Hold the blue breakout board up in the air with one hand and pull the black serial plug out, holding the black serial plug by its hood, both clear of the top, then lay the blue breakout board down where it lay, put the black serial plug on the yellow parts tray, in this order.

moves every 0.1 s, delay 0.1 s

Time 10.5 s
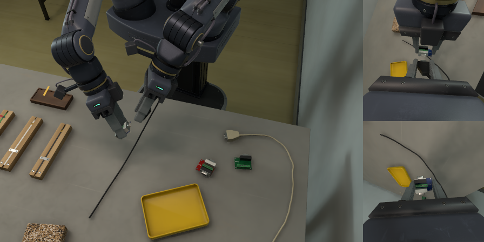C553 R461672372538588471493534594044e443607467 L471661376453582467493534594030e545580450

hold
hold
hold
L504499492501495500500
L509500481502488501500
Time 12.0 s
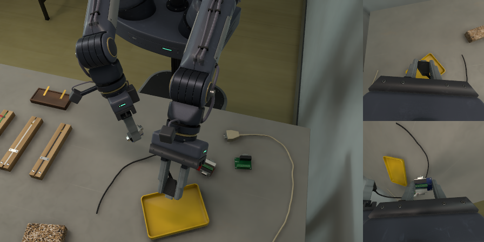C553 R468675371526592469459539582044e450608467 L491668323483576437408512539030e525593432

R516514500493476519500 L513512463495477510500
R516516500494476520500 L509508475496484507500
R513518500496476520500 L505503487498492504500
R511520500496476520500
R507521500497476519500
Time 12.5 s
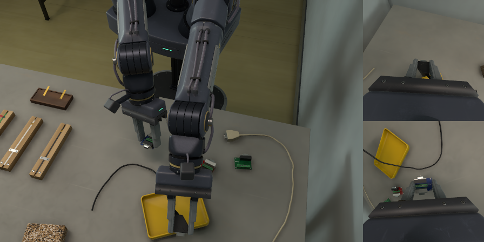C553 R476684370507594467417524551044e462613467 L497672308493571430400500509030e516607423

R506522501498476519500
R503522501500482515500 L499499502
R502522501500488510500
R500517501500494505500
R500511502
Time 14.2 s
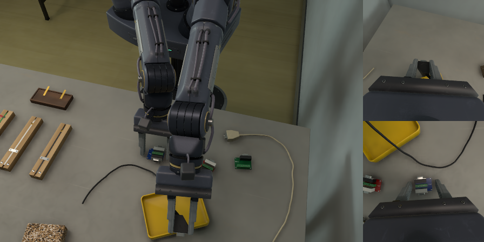C553 R479698370493594465402500520062e469624465 L496673308493571430400500510030e516607423

R500484508500500500503
R498474513
R494467518500500500506 L499499502
R487464523 L497503507500499500500
R480465527500500500506e497458524 L492508513
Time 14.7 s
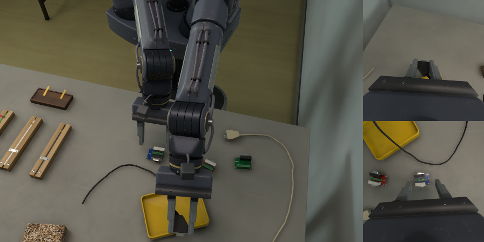C553 R478689374493594465402500520064e469614470 L496673308493571430400500510030e516607423

R473469529 L486515521499498500500
R470473529 L483523526499497500500
R469477528 L483531526500497500500
R471480526 L486534522500497499500
R478485520 L491533516
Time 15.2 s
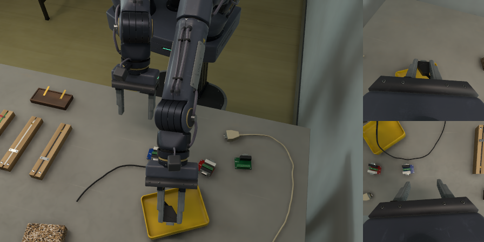C553 R465674388493593465402500520070e465593483 L490683318496571429400500506030e506604427

R485489514500500500503 L495527509500499500500
R493494507 L499518504
L500512502
L499505501
R499500502500500500503
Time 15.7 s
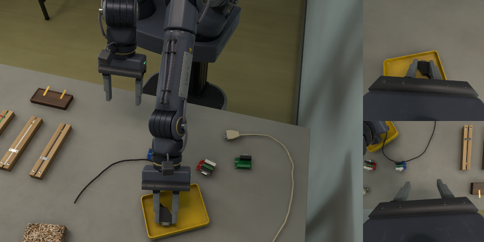C553 R458669394493593465402500520070e461586488 L487695322497571429400500504030e499609427

hold
R499499501
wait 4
L500499501500500500500
hold
hold
hold
L500499501500500500518
hold
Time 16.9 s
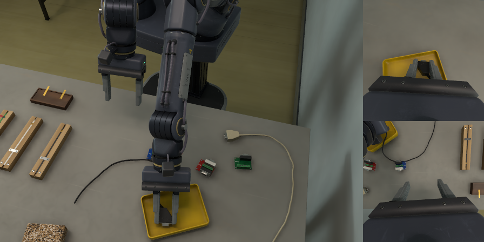C553 R458669394493594465402500520073e461586488 L487696322497570429400500504030e499609427

hold
hold
hold
hold
L499496502
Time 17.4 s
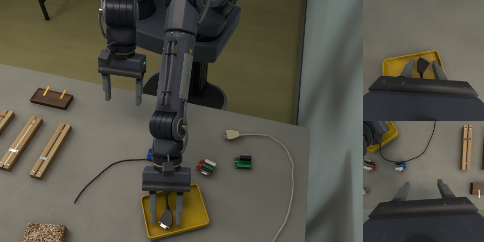C553 R458669394493594465402500520073e461586488 L487696322497571429400500504048e499609427

L499491504
L500483508500500499503
L500472512
L499463515500500500509
L500458518
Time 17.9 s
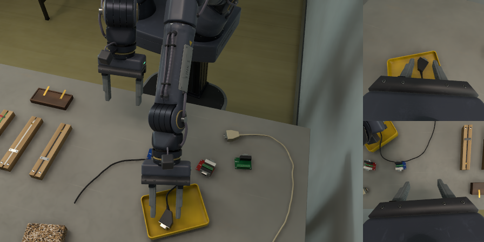C553 R458669394493594465402500520073e461586488 L487690324497571429400500504048e499604430

L501458520500500500514
L500461521
L500466520500500500503
L500475515
L500484509
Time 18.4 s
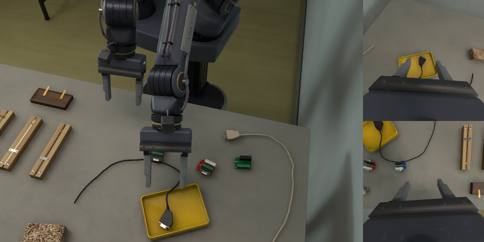C553 R458669394493594465402500520073e461586488 L488670334497570429400500504065e503588442

L500492505
hold
hold
hold
hold
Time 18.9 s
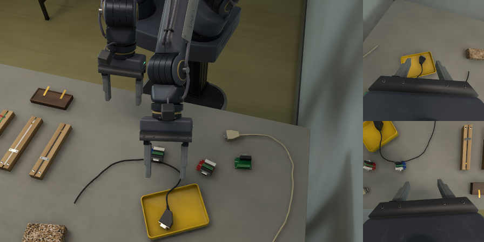C553 R458669394493594465402500520073e461586488 L488666336497571429400500504065e504586445

hold
hold
hold
hold
hold
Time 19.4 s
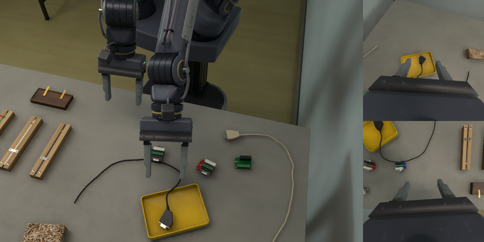C553 R458669394493594465402500520073e461586488 L488666336497571429400500504065e504586445

done
